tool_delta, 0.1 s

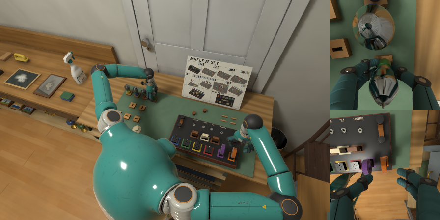R 294 904 377, -1 100 0, 93 1 -38, 51, tips 0 -35 145, 12 34 147, -12 34 146. L -174 1070 857, 0 100 0, 51 0 86, 26, tips 0 22 145, 12 -21 146, -12 -22 147. Base. Camera 1118, -7 82 56, 100 8 0

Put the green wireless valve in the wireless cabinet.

R500500500500500500501t500500500i500500499m500500500 L500500500500500500485t500493498i500504499m500505499 B500500500
